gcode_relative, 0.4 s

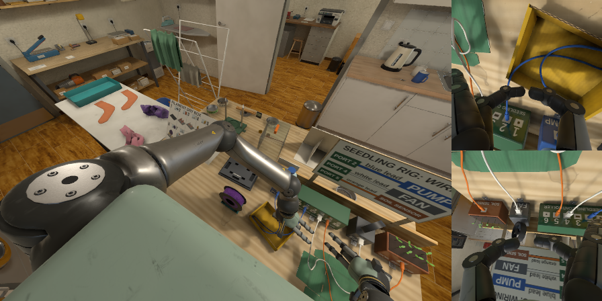R 418 -350 169, 71 -20 -68, 9 98 -19, 21, tips 0 -20 129, 23 101 131, 0 19 131, -23 103 129. L 417 -104 72, 5 -26 -96, 6 96 -26, 4, tips 0 12 129, 23 -102 130, 0 -10 130, -23 -101 130. Base. Camera 118 39 837, 53 34 -78, 53 -85 0

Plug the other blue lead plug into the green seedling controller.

T2 G91 G1 X-3.2 Y-5.1 Z-33.1 A-0.2 B-0.3 C0.5 S4.2
